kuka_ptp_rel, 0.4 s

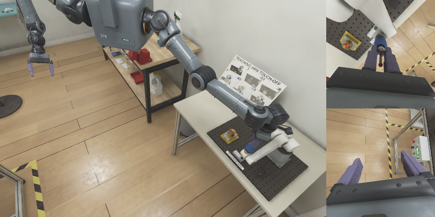R joints -9 129 -73 134 38 9 -142, 276 -445 1090, 61 34 -72, 76 -51 40, 94. L joints 40 47 36 35 56 -96 149, 327 814 1032, 0 0 -100, 99 -16 0, 21. Torso joints 556. Base. Camera 886 517 1752, -65 -19 -74, -31 95 2

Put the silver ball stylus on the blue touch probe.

R: PTP_REL {A1 0.00, A2 0.02, A3 -0.06, A4 0.01, A5 0.03, A6 0.03, A7 -0.02}
L: PTP_REL {A1 0.19, A2 0.09, A3 0.54, A4 -0.54, A5 -0.56, A6 0.67, A7 0.17}
L: GRIP(7.8)
